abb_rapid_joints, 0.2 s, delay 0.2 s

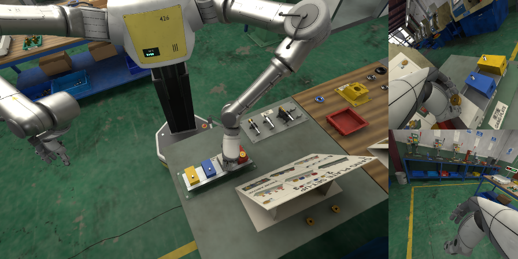R joints 117 72 -125 108 -93 90 -3, 541 -402 337, 35 -12 -93, -49 -87 -7, 51, tips 13 17 134, 26 84 135, 7 84 136, -11 43 71. L joints 92 52 -118 112 -148 43 -78, 572 178 107, 0 0 -100, -97 23 0, 25, tips 15 -29 134, 26 -70 135, 7 -70 135, -11 -47 60. Torso joints 838. Base. Camera 886 43 880, -55 3 -84, 18 98 -9
T_ROB_R: MoveAbsJ [116.6,71.5,-125.0,108.4,-93.1,89.8,-3.0], vmax, fine, tool0;
T_ROB_R: g_MoveTo 50.7;
T_ROB_R: Set_thumb [13.1,17.3,133.7];
T_ROB_R: Set_index [26.0,84.1,135.5];
T_ROB_R: Set_middle [6.8,84.2,135.5];
T_ROB_R: Set_ring [-10.9,43.3,71.3];
T_ROB_L: MoveAbsJ [92.3,52.0,-118.3,112.0,-147.9,42.7,-77.8], vmax, fine, tool0;
T_ROB_L: g_MoveTo 24.8;
T_ROB_L: Set_thumb [15.0,-29.0,134.3];
T_ROB_L: Set_index [26.2,-70.3,135.3];
T_ROB_L: Set_middle [7.0,-69.7,135.4];
T_ROB_L: Set_ring [-11.1,-47.1,60.3];
Set_torso [838.1];
Set_base [0.0,0.0,0.0];

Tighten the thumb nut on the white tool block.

T_ROB_R: MoveAbsJ [116.5,71.5,-125.0,108.4,-93.2,89.8,-3.0], vmax, fine, tool0;
T_ROB_R: g_MoveTo 50.4;
T_ROB_R: Set_thumb [12.9,17.6,133.7];
T_ROB_R: Set_index [26.0,84.8,135.5];
T_ROB_R: Set_middle [7.1,84.5,135.6];
T_ROB_R: Set_ring [-10.9,43.7,70.5];
T_ROB_L: MoveAbsJ [91.2,49.9,-115.3,112.3,-143.0,54.3,-69.0], vmax, fine, tool0;
T_ROB_L: g_MoveTo 33.0;
T_ROB_L: Set_thumb [14.0,-25.0,134.2];
T_ROB_L: Set_index [26.2,-74.6,135.3];
T_ROB_L: Set_middle [7.0,-74.2,135.6];
T_ROB_L: Set_ring [-11.1,-47.2,60.4];
